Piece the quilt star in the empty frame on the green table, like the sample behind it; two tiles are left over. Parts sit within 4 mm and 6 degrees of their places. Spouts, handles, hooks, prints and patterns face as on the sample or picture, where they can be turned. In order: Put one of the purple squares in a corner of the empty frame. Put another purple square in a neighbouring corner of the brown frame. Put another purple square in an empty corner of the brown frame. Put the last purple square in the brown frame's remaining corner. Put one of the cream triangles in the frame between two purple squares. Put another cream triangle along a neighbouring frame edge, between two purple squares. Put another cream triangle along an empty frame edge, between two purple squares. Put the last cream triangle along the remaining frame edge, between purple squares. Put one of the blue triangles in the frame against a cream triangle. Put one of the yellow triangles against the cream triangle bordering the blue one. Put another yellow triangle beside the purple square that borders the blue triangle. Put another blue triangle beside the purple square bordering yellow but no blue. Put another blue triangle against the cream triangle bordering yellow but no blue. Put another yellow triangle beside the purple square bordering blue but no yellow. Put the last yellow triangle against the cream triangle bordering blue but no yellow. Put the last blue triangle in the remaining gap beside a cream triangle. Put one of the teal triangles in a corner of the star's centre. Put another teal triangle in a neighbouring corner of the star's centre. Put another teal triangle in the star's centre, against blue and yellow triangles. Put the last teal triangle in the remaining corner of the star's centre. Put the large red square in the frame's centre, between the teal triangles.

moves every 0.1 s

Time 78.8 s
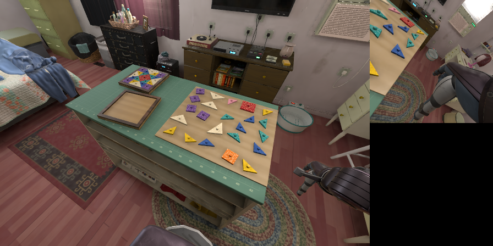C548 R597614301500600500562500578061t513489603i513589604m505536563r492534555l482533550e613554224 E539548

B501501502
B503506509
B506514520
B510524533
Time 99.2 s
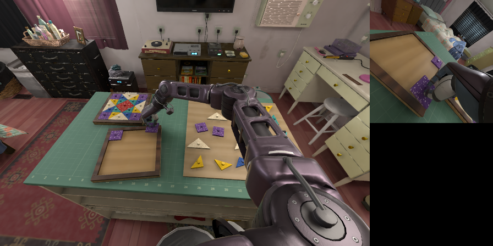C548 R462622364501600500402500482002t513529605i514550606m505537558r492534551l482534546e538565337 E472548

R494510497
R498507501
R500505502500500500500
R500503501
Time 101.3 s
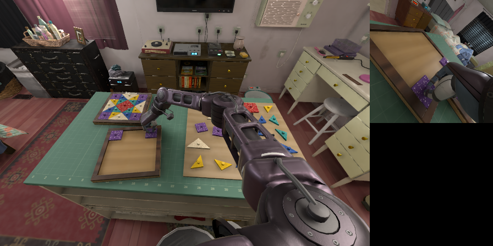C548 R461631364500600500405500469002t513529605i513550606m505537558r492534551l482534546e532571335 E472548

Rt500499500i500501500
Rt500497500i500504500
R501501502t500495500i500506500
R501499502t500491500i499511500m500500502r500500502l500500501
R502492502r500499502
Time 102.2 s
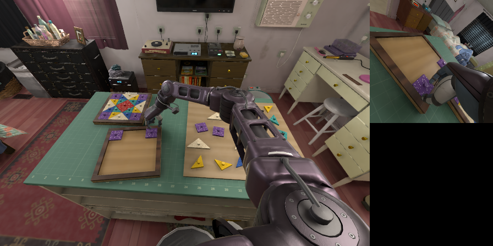C548 R468622366500600501405501469017t513519605i512561606m505536560r492534554l482534548e541566336 E472548

R552492511499498500500m500500502e539491496
R555497511
R556500511
R556502511499498500500
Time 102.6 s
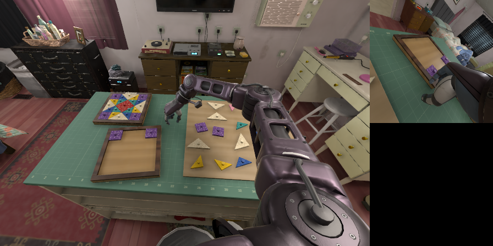C548 R490620369500600500406500467017t513519605i512561606m505536562r492533555l482533550e556564334 E472548

R555503512i500499500
R555507512500498499500
R552510511e520498493
R543514509e515500493
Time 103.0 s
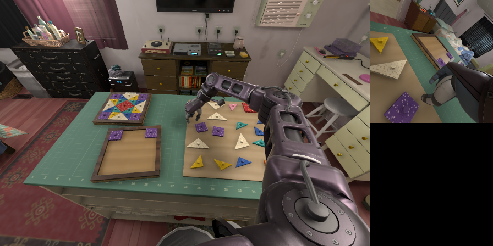C548 R513622374500600500406500465017t513519605i512560606m505536562r492533555l482533550e566564330 E472548

R531517507499499500500e506503497
R517516505
R507512503
R502508502
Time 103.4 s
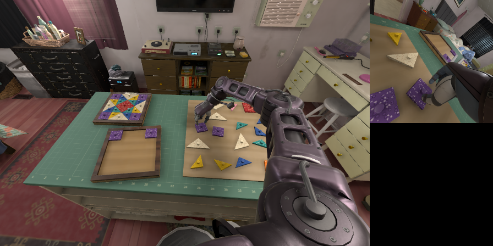C548 R522627375500600499407500464017t513519605i512560606m505536562r492533555l482533550e566566329 E472548

R501505502
hold
hold
hold
R500507502501500500500t500506500i500492500
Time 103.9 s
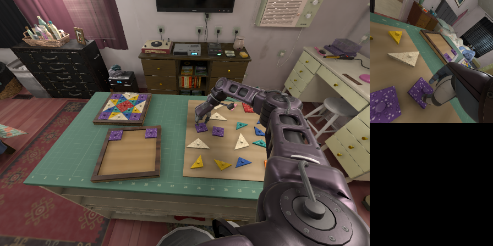C548 R522628375500600500407500464017t513519605i512560606m505536562r492533555l482533550e566567329 E472548

R500513502
R500513502t500506500i501492500
R500509502t500505500i501492500
R500505502t500505500i501492500
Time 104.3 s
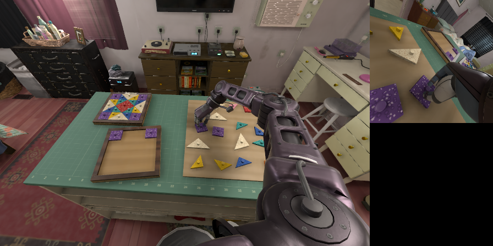C548 R522632375500600501407500464005t513525605i513551606m505536562r492533555l482533550e565569329 E472548

Rt500505500i501492499
Rt500503499i501494498
Rt500506498i501492497m500500498r500500499l501500499
Rt501506498m500500497r500500498l501500498
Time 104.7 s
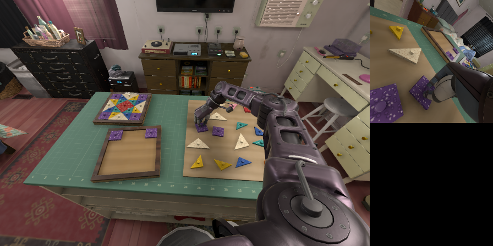C548 R522632375500600501407500464003t512526605i513547606m505536562r492533555l482533550e565569329 E472548

Ri501494498
R501500502m500500498r500500498l500500498
R501498502
R500492502
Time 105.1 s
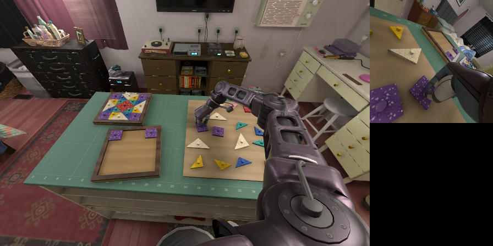C548 R522632375500600501407500464003t513527605i513547606m505537559r492533553l482533547e565569329 E472548

R499486501m500500498r500501499l500501499
R492478497
R482473491500501500500
R470477484500502500500
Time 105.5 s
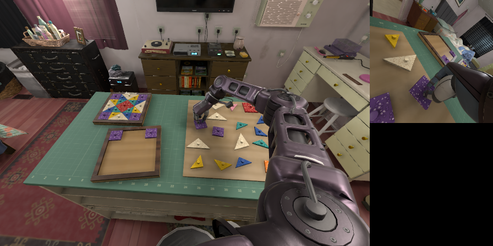C548 R518623373500600501407501464003t513527605i513547606m506537557r492534552l482534546e569564329 E472548

R460485479499502500500
R455492477499502500500e498493502
R453497476500502501500e494494504
R453499475500502501500
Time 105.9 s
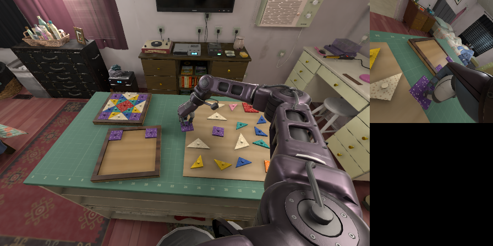C548 R500618363501600501405501467003t513527605i513547606m506537557r492534552l482534546e568562330 E472548

R453501474499502500500
R453501474499503500500
R453501475
R453501475500502501500
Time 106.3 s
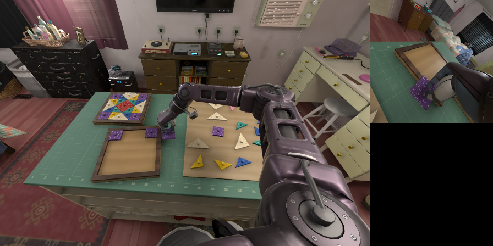C548 R480618352501600500404501470003t513527605i513547606m506537557r492534552l482534546e559563333 E472548

R454502476500502501500e470498509
R454501475500503501500
R453501475
R453501475500502500500
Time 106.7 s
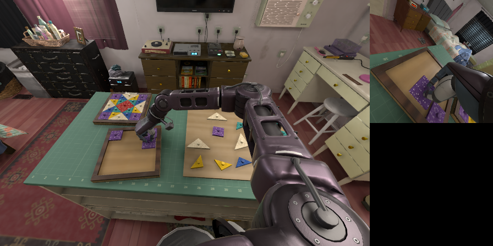C548 R463618342501600500404501473003t513527605i513547606m506537557r492534552l482534546e546563336 E472548

R453501475500502500500
R453501475500503501500e458498501
R453502475e456496499
R454504476500502500500
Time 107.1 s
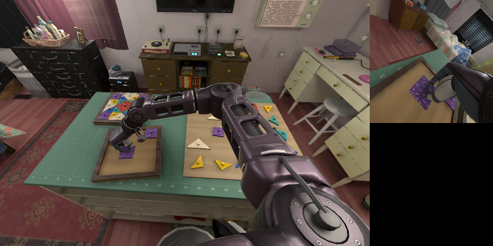C548 R441619329500600500403500477003t513527605i513547606m506537557r492534552l482534546e528563337 E472548

R456507477500502500500
R464510481500502501500
R473512486
R485512493500501500500
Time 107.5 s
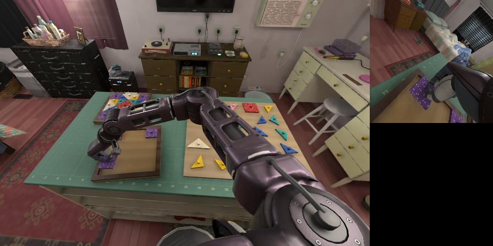C548 R426622321500600500402501479003t513527605i513547606m506537557r492534552l482534546e513565333 E472548

R493510497
R498507500
hold
R501502502
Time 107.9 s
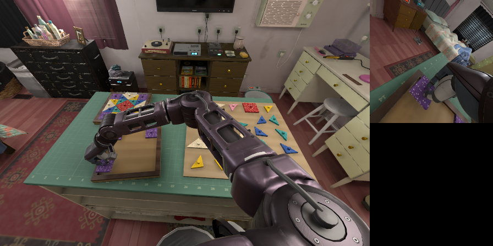C548 R423625320501600500402501479003t513527605i513547606m506537557r492534552l482534546e510567332 E472548

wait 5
R500500501
hold
hold
hold
R499504502500498500500
R498507502500497501500
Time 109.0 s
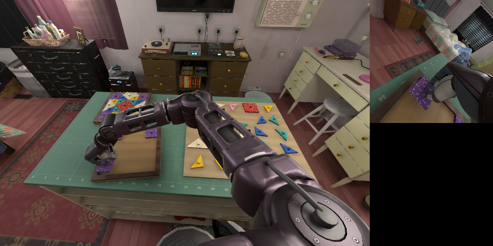C548 R423625320501600501402501478003t513527605i513547606m506537557r492534552l482534546e510567332 E472548

R498508501500496501500
R499508501500497500500
R500509502501498500500
R500509501
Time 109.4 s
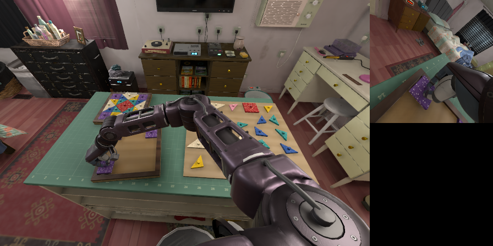C548 R423628320500600501403500475003t513527605i513547606m506537557r492534552l482534546e509569331 E472548

R499507500
R498505499
R498505499
R499505500
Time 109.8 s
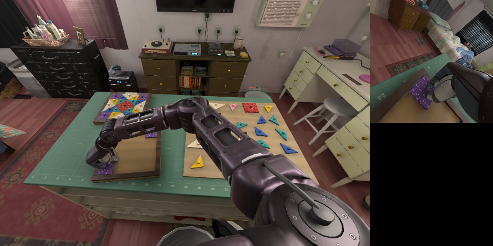C548 R422630319500600502403501474003t513526605i513547606m506537557r492534552l482534546e509570331 E472548

R500504501
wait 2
R500502501t500504499i500498499
Rt501500500i500501500
R500501501t500498500i500502500
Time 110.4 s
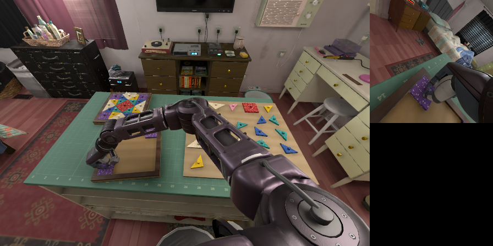C548 R422631319500600502403500474004t513525605i513547606m506537557r492534552l482534546e508571330 E472548

Rt500496500i499504500
Rt500490500i499513500m500500501r500500501l500500501
R501498502t500490499i499516499m500499503r500500502
R502491502t500495500i499515499l500500501
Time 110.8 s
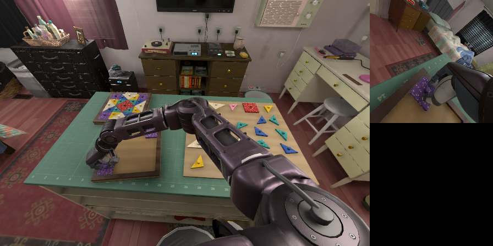C548 R422630319500600502403500474014t512518605i513554606m506536558r492534552l482534547e509571331 E472548

R505485504t500502500i500505500m500500503r500500502l500500501
R517481508499502500500i500498500m500501503l500500501e516482510
R530480514499503500500r499500502l500500501e530481513
R543485519499503500500i500497500l500499502
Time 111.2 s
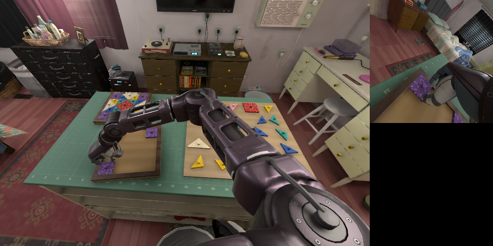C548 R429622321500600501403500476018t513518605i512561605m506536562r492534555l482534548e516564334 E472548

R549491522499504500500
R551496522500504500500
R551499522500504499500
R551501522499504499500e549493499
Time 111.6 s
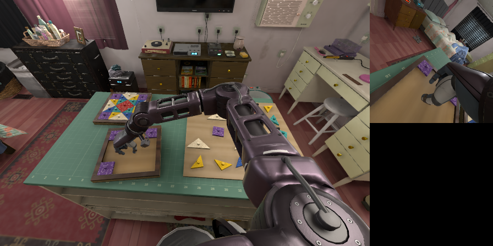C548 R446620329499600502402500481017t513518605i513560605m506537562r491534556l482533550e537563337 E472548

R552501523499504499500
R552501523499504500500
R552502523499504500500
R551502523499504500500
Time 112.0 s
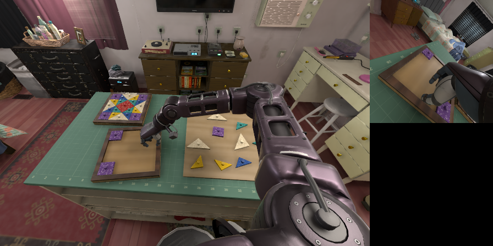C548 R471620339500600500401500488017t513518605i513560605m506537562r491534556l482533550e557561334 E472548

R551502523500504499500
R551501522500504499500
R552501522499504499500e536493482
R552501523499504500500e534491481
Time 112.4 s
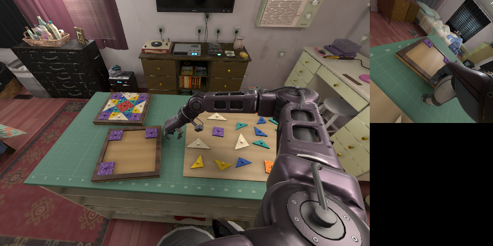C548 R492620348500600500400500494017t513518605i513560605m506537562r491534556l482533550e574560327 E472548

R551501524500504500500
R552502523500504500500
R551502522500504500500
R551502522499504499500
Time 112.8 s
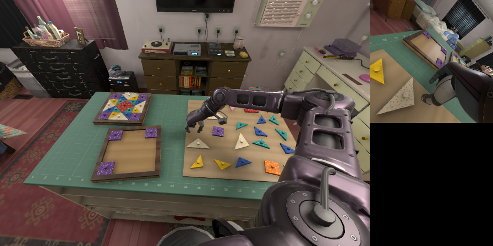C548 R513620357500600500400500500017t513518605i513560605m506537562r491534556l482533550e585558319 E472548

R551504523499504499500
R551507523500504500500
R549510521500504500500
R539514517
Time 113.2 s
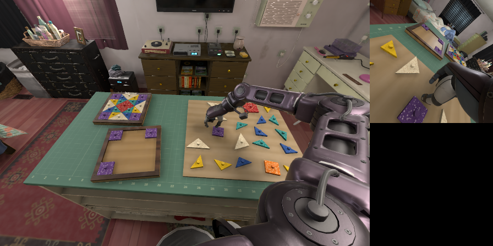C548 R532621364500600500400500505017t513518605i513560605m506537562r491534556l482533550e590558315 E472548

R527517513500502499500
R515516508
R507512504
R502507502500500500500
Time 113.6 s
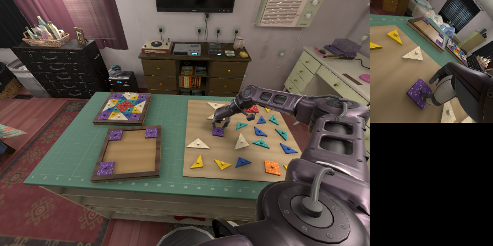C548 R542627369500600499400500507017t513518605i513560605m506537562r491534556l482533550e589559315 E472548

R500505501
hold
R500502502
hold
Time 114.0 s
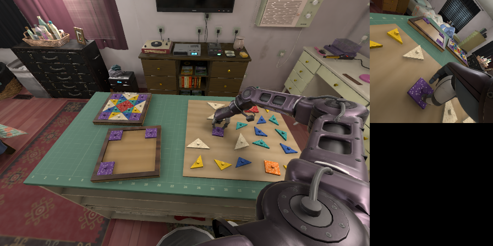C548 R542628369500600499400500507017t513518605i513560605m506537562r491534556l482533550e589560315 E472548

hold
hold
R501507501t500506499i500496500
R501512501
R500513502t500505500i500496500
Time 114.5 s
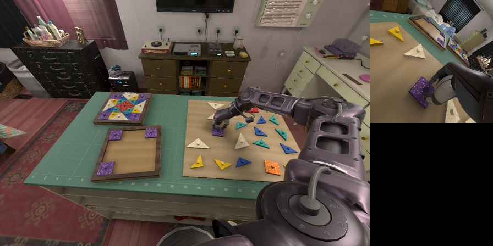C548 R542630369500600500400500507012t513523604i513557605m506537562r491534556l482533550e588561316 E472548

R500509502t500503500i500496500
Rt500503500i500496500
Rt500504500i500495500
Rt500504500i501495500
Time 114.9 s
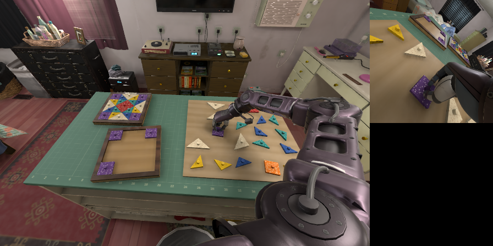C548 R542632369500600500400500507004t513527604i513552605m506537562r491534556l482533550e588561316 E472548

Rt500504500i501495500
Rt500504500
Rt500503499i500496499m500500499r500500499
R501500502t500504498i500496498m500500498r500500498l501500498
R501498502t501506498i501494498m500500497
